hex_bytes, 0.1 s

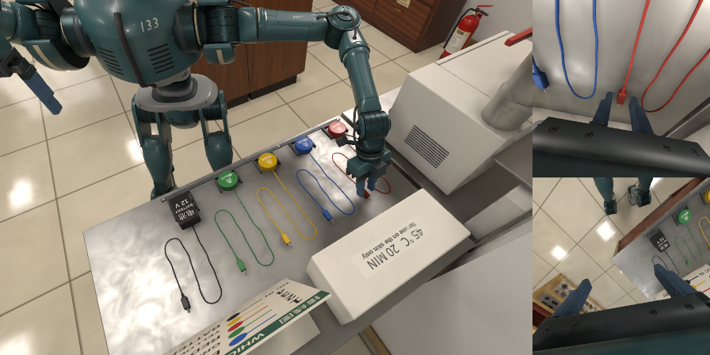R -431 313 359, 0 100 0, 100 0 6, 110. L 274 655 397, 15 96 -25, 86 0 51, 30. Base. Camera 680, -1 83 56, 100 1 0

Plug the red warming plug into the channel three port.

80080080080080080000080780081A800800800BC5800800800
